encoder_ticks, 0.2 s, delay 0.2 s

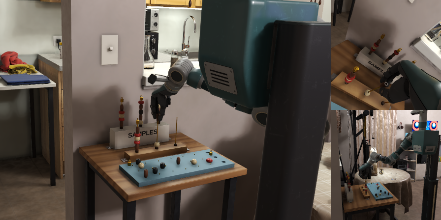R joints 34 21 -39 97 13 -78 39, 607 -72 157, 5 -1 -100, 100 1 5, 7, tips 15 35 124, 24 57 126, 7 56 125, -10 41 61, -21 40 55. Torso joints 837. Base. Camera -636 640 574, 83 -49 -26, -50 -86 5
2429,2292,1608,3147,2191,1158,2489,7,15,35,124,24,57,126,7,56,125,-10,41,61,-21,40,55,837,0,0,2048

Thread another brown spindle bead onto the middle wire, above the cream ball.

2426,2291,1607,3144,2187,1165,2490,0,16,40,123,23,54,124,7,54,125,-10,41,61,-21,40,55,837,0,0,2048
